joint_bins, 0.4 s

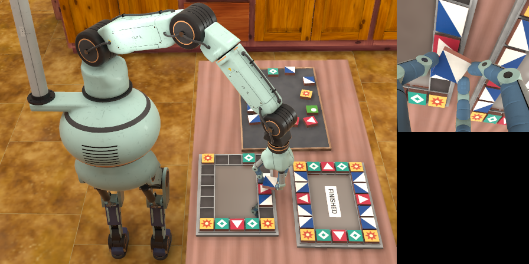R joints 118 63 73 10 48 -21, -328 -550 828, 0 -2 -100, -24 -97 2, 33, tips 0 -43 147, 13 8 146, -12 8 146. Torso joints 277. Base. Camera -1450 -435 2104, 72 7 -69, 6 -100 -4

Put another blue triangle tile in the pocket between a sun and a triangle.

146 150 95 125 140 69 34 128 128 128 128 128 128 128 128 128 128 128 128 128
